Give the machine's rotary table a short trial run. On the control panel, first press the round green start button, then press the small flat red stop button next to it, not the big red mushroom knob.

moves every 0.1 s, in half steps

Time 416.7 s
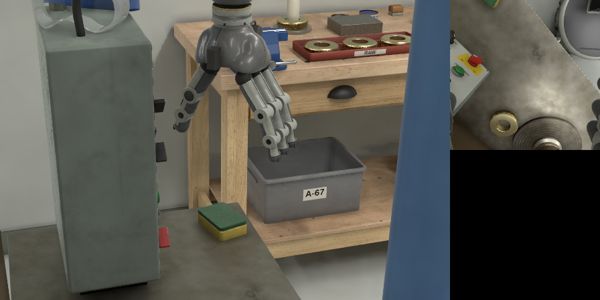C525 R506616529500600500588500452152t500408676i530590678m500590678r470590678e585517477

hold
Rt500509504i500495502m500495502r500495502
Rt500540512i500476509m500476509r500476509
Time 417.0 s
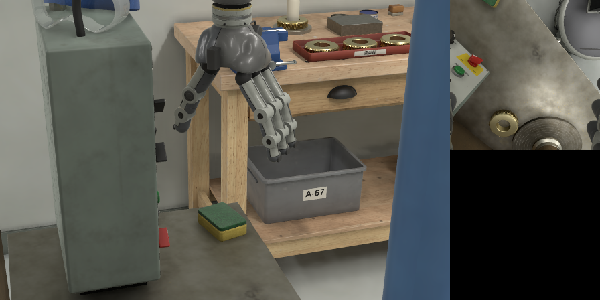C525 R506616529500600500588500453152t500409677i530589679m500589679r470589679e585517477

Rt500581510i500449513m500449513r500449513
Rt500612490i500436509m500436509r500436509
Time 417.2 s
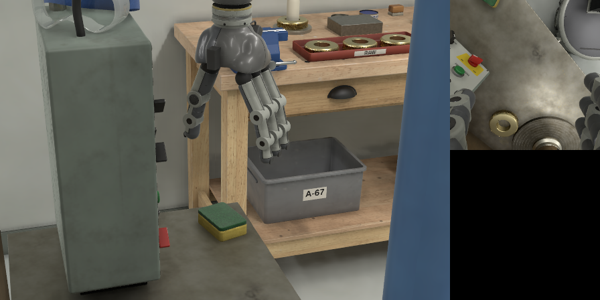C525 R506616529500600500588500453105t500440687i530568687m500568687r470568687e585517477

Rt500603474i500443502m500443502r500443502
hold
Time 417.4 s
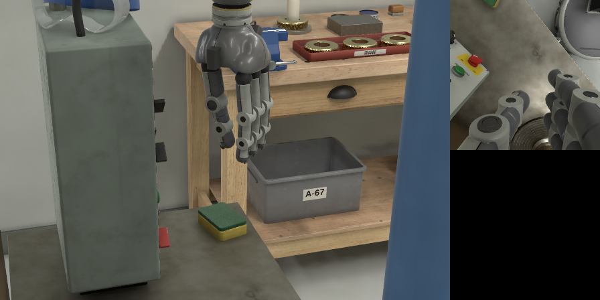C525 R506616529500600500588500453000t500509681i530528691m500528691r470528691e585517477

Ri500489499m500494500r500489499
Rt500518489i500498499m500485498r500498499
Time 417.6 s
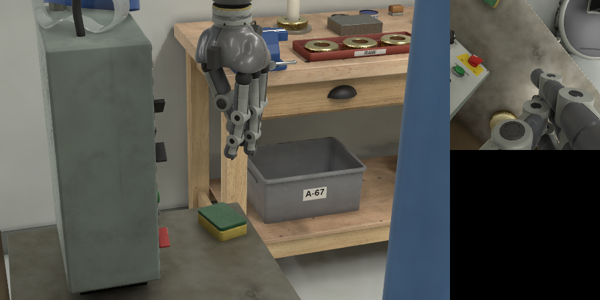C525 R506616529500600500588500453000t500520676i530515689m500536692r470515689e585517477

Rt500512491i500495490m500472488r500495490
Rt500493499i500493470m500468467r500493470
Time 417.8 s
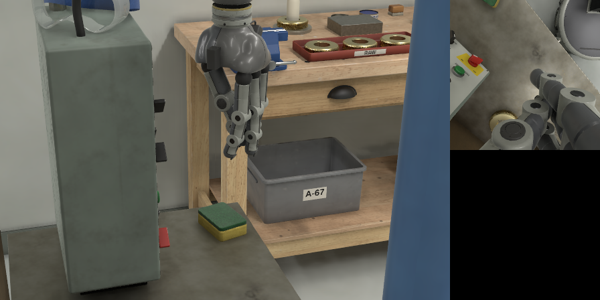C525 R506616529500600500588500453000t500520676i530512687m500535691r470512687e585517477

Rt500483499i500500451m500478448r500500451
Rt500478500i500508459m500482451r500508459
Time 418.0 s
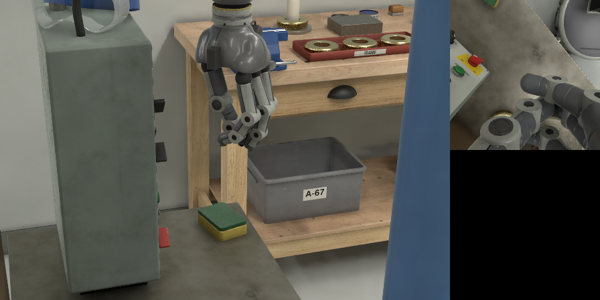C525 R506616529500600500588500453000t500522670i530504659m500536677r470504659e585517477

Rt500477504i500510474m500480457r500510474
Rt500490500i500505490m500492478r500505490
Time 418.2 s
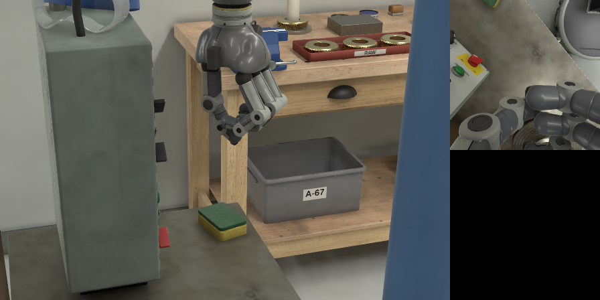C525 R506615529500600500588500453000t500503675i530511637m500516640r470511637e585517477

Rt500494501i500503496m500500493r500503496
Rt500498500
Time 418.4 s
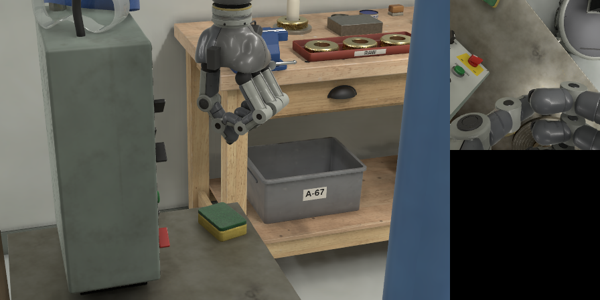C525 R506616529500600500588500453000t500500674i530513633m500517634r470513633e585517477

R502504502504496503500t500500501m500499499
R503508505509490506500t500502499m500499499
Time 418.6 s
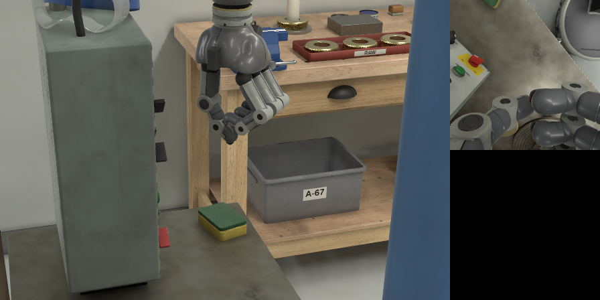C525 R506616529499600501589501454000t500499674i530514633m500516634r470514633e585517477

R505512505513484508500t500500501
R507518509518478513500
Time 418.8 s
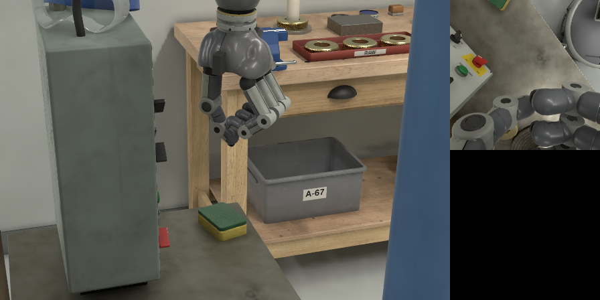C525 R506617530496600506591506459000t500500674i530514633m500516633r470514633e588515476

R506522511522474514500m500499500
R506522511522474514500t500500501
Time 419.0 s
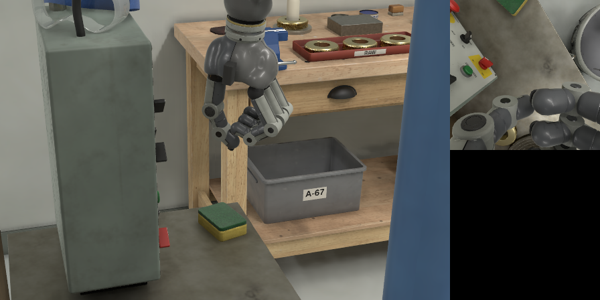C525 R507620532490599513594514469000t500499675i530514633m500516633r470514633e591513475

R504522511522474512500t500501501m500499499
R504522513524474512500
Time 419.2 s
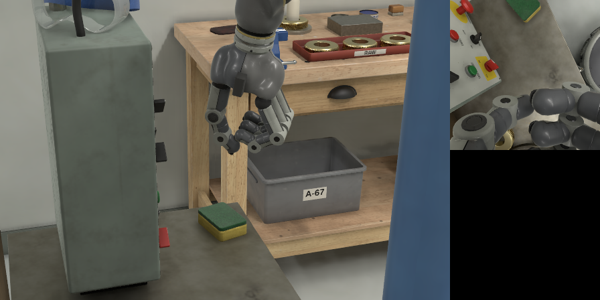C525 R507622533483597519596520480000t500499676i530514633m500515633r470514633e594512473

R504522513525472510500t500501500
R502522511523472510500
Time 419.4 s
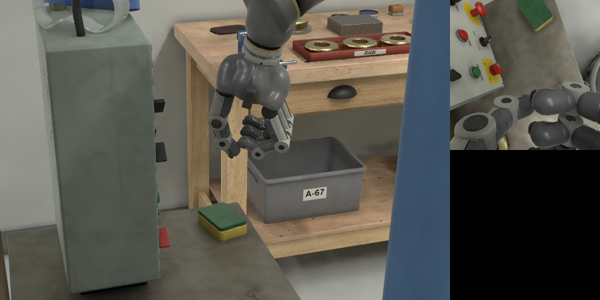C525 R508625535477594526596525493000t500500676i530514633m500515632r470514633e597511472

R500524510523472510500
R500524512523472510500
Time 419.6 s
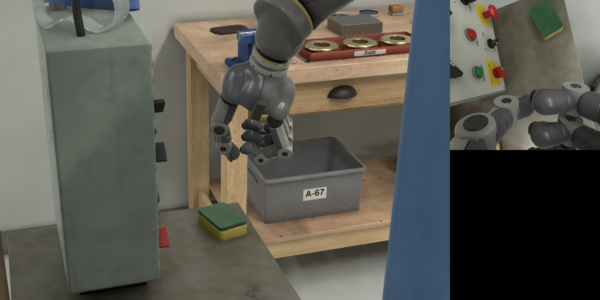C525 R507627536471590531596529506000t500500676i530514633m500515632r470514633e598510472

R500524510521472510500
R502522513521472508500
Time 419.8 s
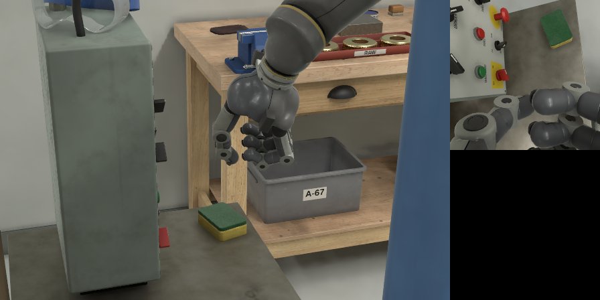C525 R507630537464587534593531519000t500500676i530514633m500515632r470514633e599510472

R500522514521470508500
R498524512521470510500
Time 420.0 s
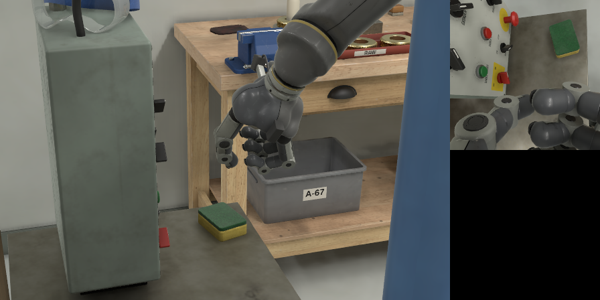C525 R507632539458583537589532532000t500500676i530514633m500515632r470514633e599510474

R498524514519470509500
R496524513519470507500
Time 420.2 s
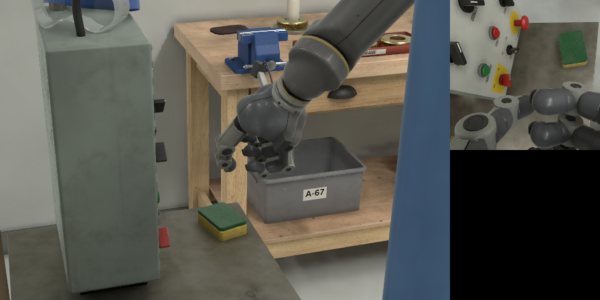C525 R506635540451578537584532544000t500500676i530514633m500515632r470514633e598509477

R496524513519470507500
R494524511517468509500e479506537
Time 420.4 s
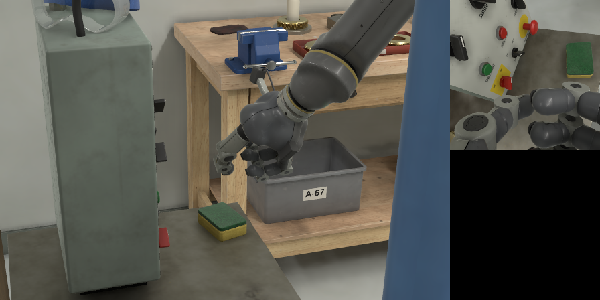C525 R505638542444574537577530556000t500500676i530514633m500515632r470514633e596510481

R494522513517468509500e474508536
R492522513515468509500e469512537
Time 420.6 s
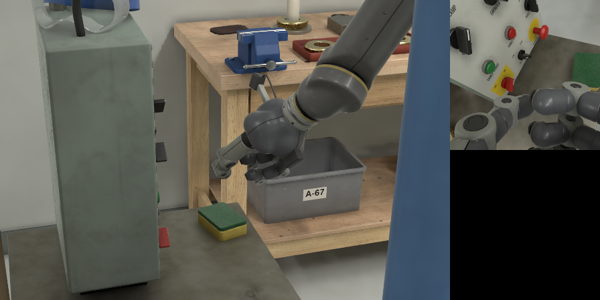C525 R504640543437570535569528567000t500500676i530514633m500515632r470514633e593511485

R490524512515468509500e465516539
R488524512513466508500e461522538
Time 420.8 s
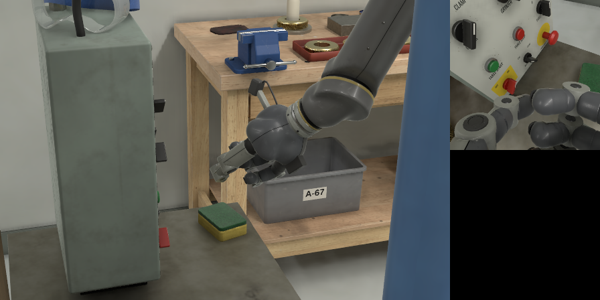C525 R503642544431566531559526577000t500500676i530514633m500515632r470514633e589513489

R488524512513466508500e457524537
R486522512511466508500e456528541
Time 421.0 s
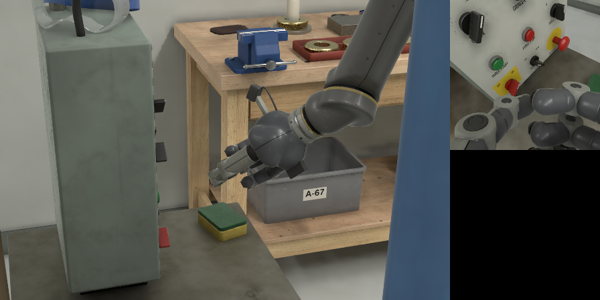C525 R501645545426562525548523585000t500500676i530514633m500515632r470514633e584515492

R482522511510466510500
R480522511509466510500
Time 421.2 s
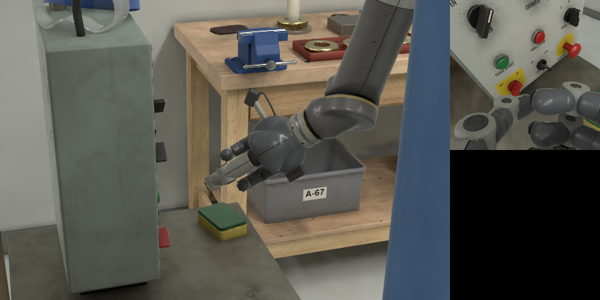C525 R499647546421559517535521591000t500500676i530514633m500515632r470514633e579519497

R478520510507464509500
R476516510507464509500
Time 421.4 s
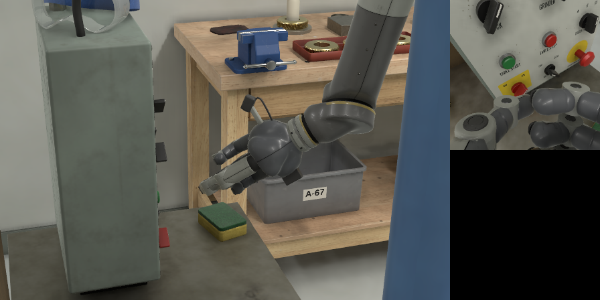C525 R497649547417556508522519596000t500500676i530514633m500515632r470514633e575523502

R476514508505468507500
R479512505503472507500
